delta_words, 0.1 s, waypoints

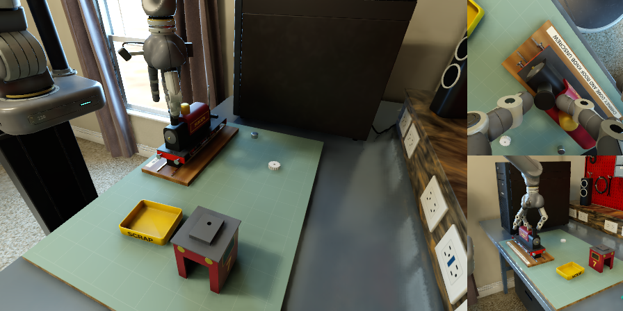R -158 252 615, 0 100 0, -39 0 92, 28, tips 0 -27 176, 30 95 176, 0 24 178, -30 94 176. Base. Camera 456, 1 55 83, 100 -2 0

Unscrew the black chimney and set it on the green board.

R up 4 cw 35 open 6t500498500i500517490m500503500r500518490 B500500500
